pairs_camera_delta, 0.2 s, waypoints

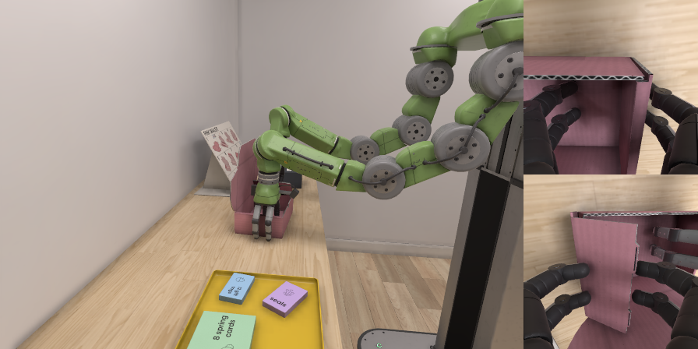R 37 48 1072, -14 99 -5, -20 -7 -98, 44, tips 18 -29 130, 18 31 131, -18 32 131, -18 -31 130. L 14 164 929, -3 96 28, -26 27 -93, 75, tips 19 45 147, 18 -46 146, -18 -46 146, -18 45 146. Base. Camera 418, 1 -96 -26

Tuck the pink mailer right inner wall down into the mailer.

R: position x=-6 y=-2 z=-14 rotation rx=-5.1 ry=-0.4 rz=+1.2 grip=+1 thumb thumb_x=+0 thumb_y=-1 thumb_z=+1 index index_x=+0 index_y=+0 index_z=+0 middle middle_x=+0 middle_y=+0 middle_z=+0 ring ring_x=+0 ring_y=+0 ring_z=+0 | L: position x=+2 y=+18 z=+4 rotation rx=-2.6 ry=-1.2 rz=+0.9 grip=+15 thumb thumb_x=+0 thumb_y=-1 thumb_z=-1 index index_x=+0 index_y=-15 index_z=+1 middle middle_x=+0 middle_y=-1 middle_z=+0 ring ring_x=+0 ring_y=+0 ring_z=+0 | base forward=+0 left=+0 turn_left=+0.0
